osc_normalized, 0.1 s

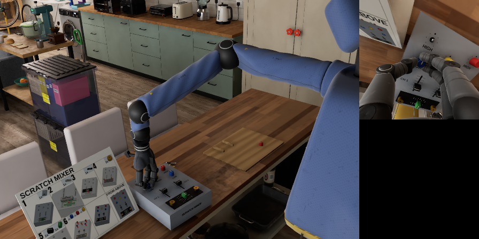R 794 168 100, 1 -3 -100, 28 -96 3, 4, tips 0 -13 175, 15 10 176, -15 16 178. Base. Camera -264 1044 1087, 62 -64 -45, -74 -68 -5

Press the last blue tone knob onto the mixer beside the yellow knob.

[0.000, 0.001, 0.009, 0.000, 0.000, 0.000, 1.00, 0.000, -0.066, 0.041, 0.000, 0.045, 0.023, 0.000, 0.063, 0.031, 0.000, 0.000, 0.000]
